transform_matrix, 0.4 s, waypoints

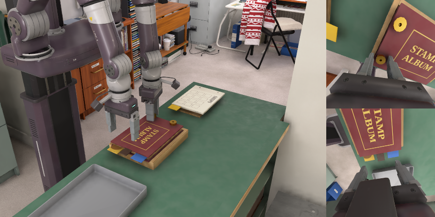R 436 -192 133, 1 1 -100, 100 0 1, 81. L 392 31 69, 1 0 -100, 25 -97 0, 38. Base. Camera 1049 -892 747, -48 72 -50, 84 55 -1
right matrix: -0.002 1.000 0.008 0.436 1.000 0.002 0.007 -0.192 0.007 0.008 -1.000 0.133; gripper: 0.081
left matrix: 0.969 0.245 0.006 0.392 0.245 -0.969 -0.004 0.031 0.005 0.005 -1.000 0.069; gripper: 0.038
base: 0.000 0.000 0.000

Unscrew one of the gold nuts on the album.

right matrix: 0.006 1.000 0.007 0.436 1.000 -0.006 0.006 -0.192 0.006 0.007 -1.000 0.132
left matrix: 0.986 -0.167 0.010 0.393 -0.167 -0.986 -0.003 0.031 0.010 0.001 -1.000 0.069; gripper: 0.000
